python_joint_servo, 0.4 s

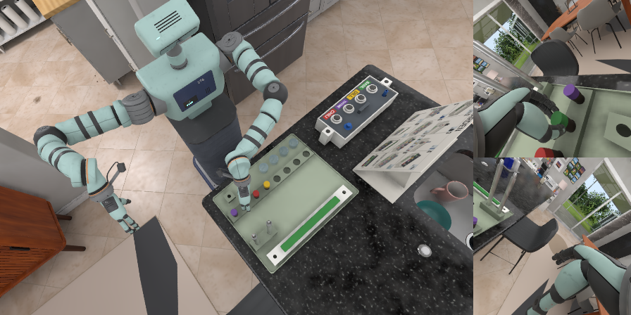R joints 113 116 -88 116 -113 85 -169, 415 -440 1189, 0 0 -100, 98 -18 0, 81, tips 13 -10 103, 18 89 104, 3 90 105. L joints 96 19 -83 73 80 -68 79, 557 -114 982, 0 0 -100, -91 42 0, 19, tips 13 -24 104, 20 -57 105, 6 -55 105. Torso joints 270. Base. Camera 795 -179 1904, -41 15 -90, 59 80 -13
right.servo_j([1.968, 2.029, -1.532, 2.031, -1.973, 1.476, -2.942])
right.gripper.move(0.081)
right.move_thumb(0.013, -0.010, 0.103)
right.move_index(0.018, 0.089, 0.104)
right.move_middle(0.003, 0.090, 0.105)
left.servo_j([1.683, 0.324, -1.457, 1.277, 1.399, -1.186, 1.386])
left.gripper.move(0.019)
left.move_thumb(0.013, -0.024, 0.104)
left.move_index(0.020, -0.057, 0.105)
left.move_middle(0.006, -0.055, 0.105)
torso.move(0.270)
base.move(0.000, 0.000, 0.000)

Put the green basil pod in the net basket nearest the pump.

right.servo_j([1.968, 2.029, -1.532, 2.031, -1.974, 1.477, -2.942])
left.servo_j([1.719, 0.344, -1.431, 1.290, 1.452, -1.225, 1.377])
left.gripper.move(0.004)
left.move_thumb(0.014, -0.034, 0.102)
left.move_index(0.019, -0.052, 0.104)
left.move_middle(0.005, -0.050, 0.104)
